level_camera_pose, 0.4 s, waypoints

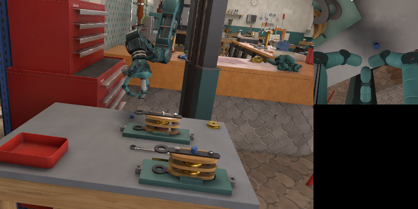R -49 322 994, -1 100 0, -43 0 90, 14, tips 0 -17 135, 12 7 134, -13 7 134. Base. Camera 1277, 3 33 94, 100 -10 0
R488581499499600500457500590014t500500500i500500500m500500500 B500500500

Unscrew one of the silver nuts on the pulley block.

R500578476500600500457500590019t500499501i503501502m497501502
